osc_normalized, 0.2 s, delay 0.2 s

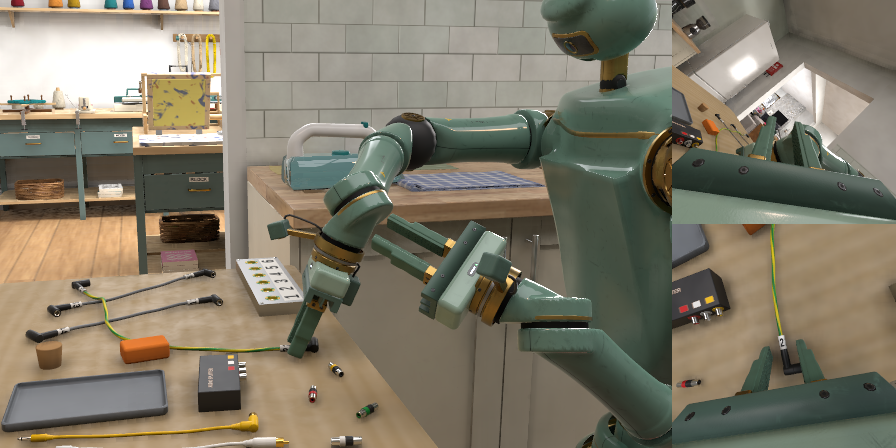R 631 90 815, 39 -2 -92, -4 -100 1, 34. L 531 223 993, 78 -50 38, -62 -51 60, 24. Camera 687 1070 1192, -11 -97 -21, -99 11 1

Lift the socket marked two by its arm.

[0.000, 0.000, 0.000, 0.000, 0.000, 0.000, 0.99, 0.000, 0.000, 0.000, 0.000, 0.000, 0.000, 0.57]
